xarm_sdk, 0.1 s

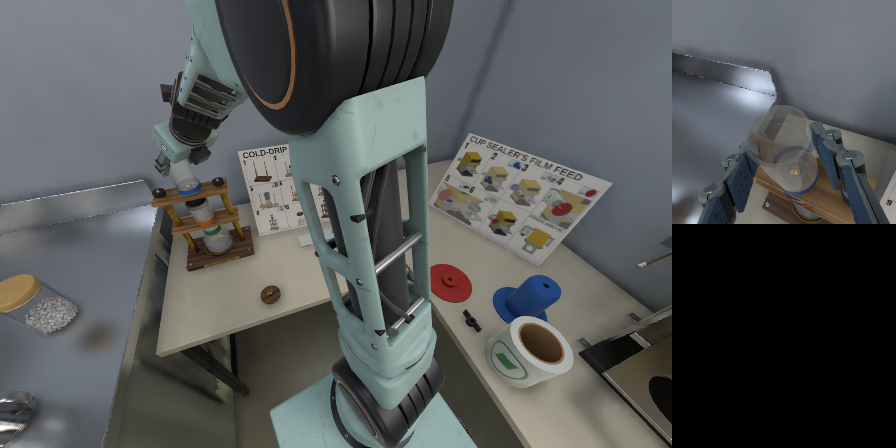R 645 186 346, 68 34 -65, 45 -89 0, 57. Base. Camera -9 96 669, 61 -34 -71, -48 -88 0
arm.set_servo_cartesian([645.4, 185.7, 345.7, 179.8, -49.3, 27.2])
arm.set_gripper_position(350)
base.move(0.0, 0.0, 0.0)

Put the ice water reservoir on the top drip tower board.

arm.set_servo_cartesian([644.4, 186.2, 340.6, 179.8, -49.3, 27.2])
arm.set_gripper_position(284)
base.move(0.1, 0.0, 0.0)
